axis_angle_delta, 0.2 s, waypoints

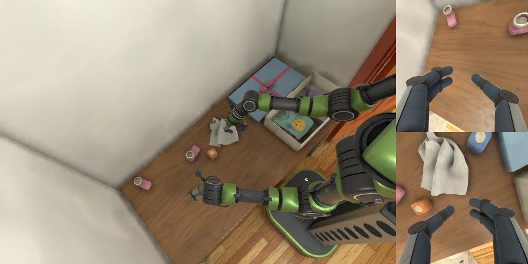R 549 153 138, 0 0 -100, -40 -92 0, 27, tips 0 -22 146, 12 22 147, -12 21 147. L 446 501 163, 41 43 -80, 14 -90 -41, 34, tips 0 26 146, 12 -25 147, -12 -25 147. Base. Camera 155 529 1257, 42 -18 -89, -65 -75 -15

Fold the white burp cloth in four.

right position: 0.0 0.0 -2.6; gripper: 2.7; thumb: 0.0 0.0 0.0; index: 0.0 0.0 0.0; middle: 0.0 0.0 0.0
left position: 0.0 0.0 -2.6; gripper: 3.4; thumb: 0.0 0.0 0.0; index: 0.0 0.0 0.0; middle: 0.0 -0.1 0.0
base: 0.0 0.0 0.0
